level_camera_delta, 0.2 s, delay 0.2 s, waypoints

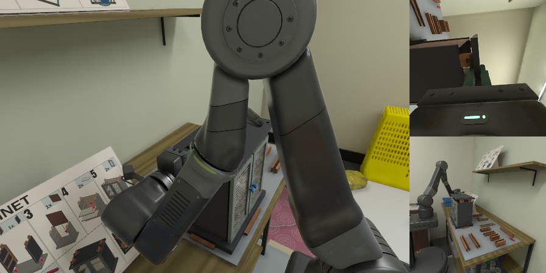R -22 321 502, 52 -1 86, -1 -100 -1, 12. Base. Camera 614, -1 48 88, 100 2 0

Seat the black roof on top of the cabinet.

R501512499497501502488 B500500500
